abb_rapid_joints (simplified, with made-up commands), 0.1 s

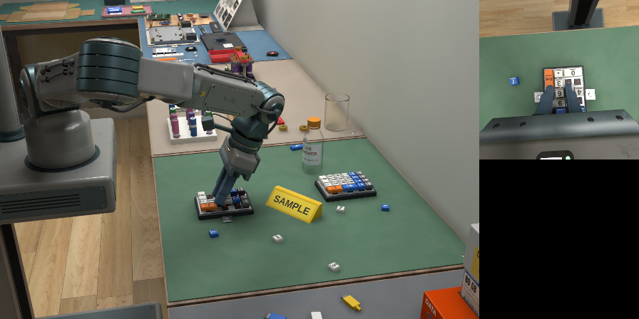R joints -108 -69 -108 115 -62 87 -149, 390 -171 37, -43 -1 -90, -2 100 0, 21. Torso joints 479. Base. Camera 249 -1245 652, 15 88 -44, 98 -18 -2
MoveAbsJ [-107.6,-68.6,-107.6,114.6,-62.1,87.2,-148.5], v10, fine, tool0;
g_MoveTo 20.7;
Set_torso [478.5];
Set_base [0.0,0.0,0.0];

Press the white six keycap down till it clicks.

MoveAbsJ [-107.4,-68.0,-106.9,114.6,-61.3,87.7,-148.8], v50, fine, tool0;
